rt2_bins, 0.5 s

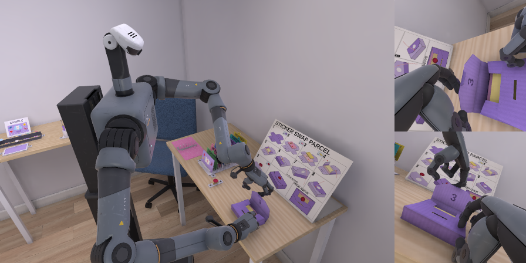R 486 -181 20, 26 44 -86, 83 36 44, 7, tips 16 30 107, 26 64 108, 6 44 71, -13 41 63. L 538 -53 80, -10 23 -97, -92 35 18, 47, tips 17 -22 108, 26 -70 110, 6 -102 120, -13 -40 67. Base. Camera 299 -827 852, 0 86 -50, 100 -3 -5

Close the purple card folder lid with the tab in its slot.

0 128 128 128 128 128 128 255 128 128 128 128 128 128 128 128 128 128 128 128 123 126 129 126 128 128 114 128 128 128 128 128 128 128 118 129 128 128 128 128 128 128
